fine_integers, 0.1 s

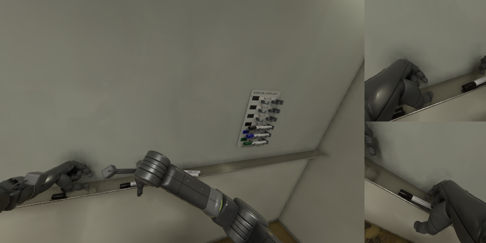R 605 0 832, 12 15 -98, 99 0 13, 40, tips 15 9 124, 14 84 126, 6 44 74, -9 41 66, -21 39 60. L 637 179 856, 26 -53 -81, -95 1 -31, 12, tips 15 -27 124, 15 -66 125, 7 -44 74, -10 -40 66, -21 -39 59. Base. Head -17 6. Camera 225 -26 1232, 89 -29 -35, -28 -96 8
60493,46,83237,-21924,-22080,-3012,3970,1482,898,12415,1449,8358,12573,638,4376,7427,-947,4069,6583,-2112,3883,5970,63711,17894,85562,19062,-21032,8847,1237,1520,-2748,12386,1543,-6602,12491,651,-4369,7436,-1001,-4033,6609,-2087,-3888,5936,0,0,0,-2996,1009

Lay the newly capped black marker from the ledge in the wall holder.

61237,90,83634,-21835,-21961,-2677,3983,1480,889,12383,1436,8384,12593,639,4382,7398,-998,4088,6550,-2092,3885,5983,63704,17884,85569,19057,-21030,8851,1259,1530,-2725,12390,1532,-6628,12490,647,-4363,7441,-1012,-4056,6597,-2052,-3891,5934,-6,19,0,-2992,1011
